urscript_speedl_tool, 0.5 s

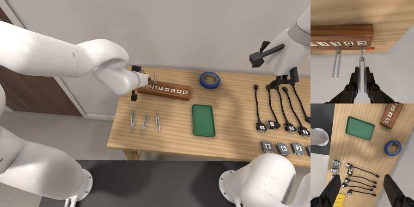R 376 399 389, -8 100 5, -18 -7 98, 89. L -70 581 559, 18 63 76, -97 0 24, 14. Camera 1495, 0 83 56, 100 0 0

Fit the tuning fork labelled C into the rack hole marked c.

speedl(in_tool([0.000, 0.000, 0.000, 0.00, 0.00, 0.00]), a=5) # right
rq_move(0) # right
speedl(in_tool([0.029, 0.001, 0.023, 0.00, 0.00, 0.00]), a=5) # left
rq_move(255) # left
